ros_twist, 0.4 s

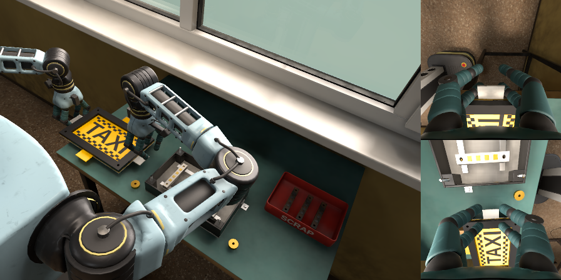R 400 -3 89, -1 -2 -100, -100 3 0, 27, tips 19 -22 131, 19 22 131, -19 22 131, -19 -22 131. L 395 318 14, 0 0 -100, 100 2 0, 25, tips 19 20 131, 19 -20 131, -19 -20 131, -19 21 131. Base. Camera -11 -420 731, 62 32 -72, 55 -83 10

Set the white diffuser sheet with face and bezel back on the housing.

right_twist: {linear: {x: 0.000, y: 0.003, z: -0.040}, angular: {x: 0.00, y: 0.00, z: 0.01}}
right_gripper: {position: 0.027}
right_thumb: {thumb_x: 0.000, thumb_y: 0.000, thumb_z: 0.000}
right_index: {index_x: 0.000, index_y: 0.000, index_z: 0.000}
right_middle: {middle_x: 0.000, middle_y: 0.000, middle_z: 0.000}
right_ring: {ring_x: 0.000, ring_y: 0.000, ring_z: 0.000}
left_twist: {linear: {x: 0.000, y: -0.001, z: 0.000}, angular: {x: 0.00, y: 0.00, z: 0.00}}
left_gripper: {position: 0.025}
left_thumb: {thumb_x: 0.000, thumb_y: 0.000, thumb_z: 0.000}
left_index: {index_x: 0.000, index_y: 0.000, index_z: 0.000}
left_middle: {middle_x: 0.000, middle_y: -0.003, middle_z: 0.003}
left_ring: {ring_x: 0.000, ring_y: 0.000, ring_z: 0.000}
cmd_vel: {linear: {x: 0.000, y: 0.000}, angular: {z: 0.000}}
